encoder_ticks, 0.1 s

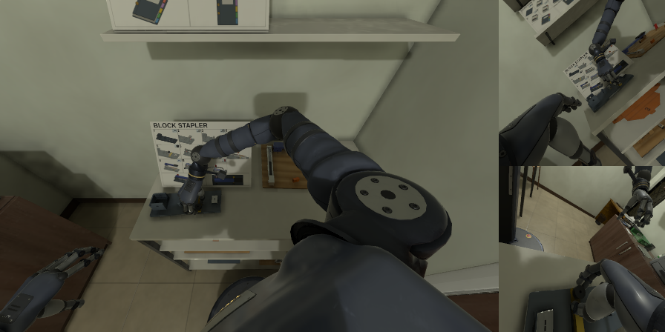R joints 76 33 -108 81 124 -50 -83, 485 -97 847, 0 0 -100, -34 94 0, 30, tips 14 24 125, 23 69 125, 6 68 125, -10 42 58, -22 41 52. L joints 108 81 -146 124 -129 -5 -164, 424 224 957, 28 -32 -91, -58 70 -42, 96, tips 15 12 123, 21 -106 124, 4 -106 125, -13 -107 122, -28 -104 102. Torso joints 759. Base. Head -41 49. Camera 109 -51 1467, 49 -42 -76, -65 -76 0
2915,2427,818,2965,3456,1476,1108,30,14,24,125,23,69,125,6,68,125,-10,42,58,-22,41,52,3275,2966,387,3459,586,1989,182,96,15,12,123,21,-106,124,4,-106,125,-13,-107,122,-28,-104,102,759,0,0,2048,1587,2610

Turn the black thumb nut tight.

2910,2331,833,2833,3473,1258,845,30,14,23,125,24,69,125,6,68,125,-10,41,63,-22,40,56,3276,2967,386,3459,586,1990,183,96,15,12,123,21,-106,124,4,-106,125,-13,-107,122,-28,-104,102,759,0,0,2048,1588,2610
